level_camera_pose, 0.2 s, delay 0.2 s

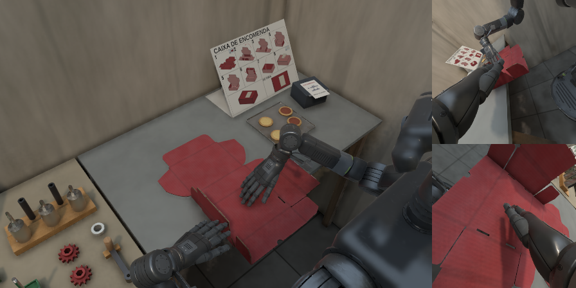R 188 985 757, 17 98 12, -82 21 -53, 30, tips 56 104 75, 27 144 96, 5 153 102, -17 145 97, -40 123 85. L -33 899 453, 15 97 19, -64 24 -73, 29, tips 56 -104 74, 27 -141 101, 5 -154 101, -18 -145 97, -40 -123 85. Base. Camera 1838, 0 71 71, 100 0 0
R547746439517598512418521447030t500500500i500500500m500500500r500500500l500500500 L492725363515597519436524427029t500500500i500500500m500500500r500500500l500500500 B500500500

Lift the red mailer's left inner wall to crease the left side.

R548748439522597514419526447015i500500501m501488511 L489718356515597519436524427029i500497496m499501501r500501500l500500501
